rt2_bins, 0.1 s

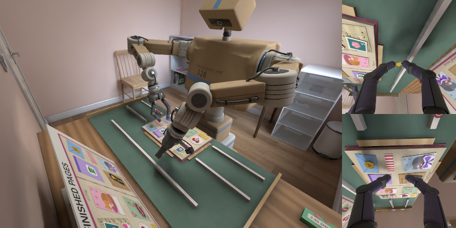R 343 -106 66, -3 43 -90, -100 6 6, 36, tips 0 -27 146, 0 26 147. L 511 86 58, 12 -41 -91, 96 27 1, 14, tips 0 15 146, 0 -15 146. Base. Camera 798 448 524, -58 -63 -52, -74 67 2

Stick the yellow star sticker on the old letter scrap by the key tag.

0 123 117 127 128 128 128 183 128 128 128 128 128 128 113 117 129 128 127 124 255 128 128 128 128 128 128 128 128 128
